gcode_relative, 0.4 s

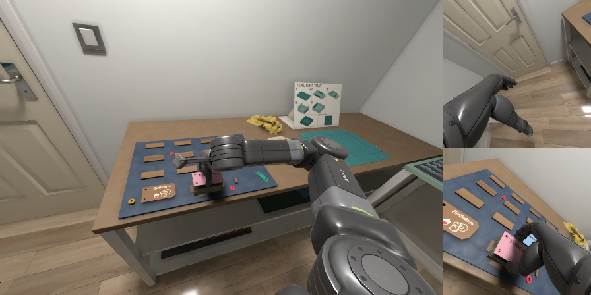R 435 -253 66, 2 1 -100, 94 -35 2, 53, tips 15 11 124, 24 79 125, 7 79 126, -10 43 56, -22 42 51. L 404 450 289, 0 0 -100, -100 0 0, 96, tips 15 12 123, 21 -106 124, 4 -106 125, -13 -107 122, -28 -104 102. Base. Head -38 30. Camera 152 -54 470, 59 -53 -61, -60 -79 11

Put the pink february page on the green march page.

T1 G91 G1 X0.0 Y-0.1 Z-2.5 A0.0 B0.0 C0.0 S38.3
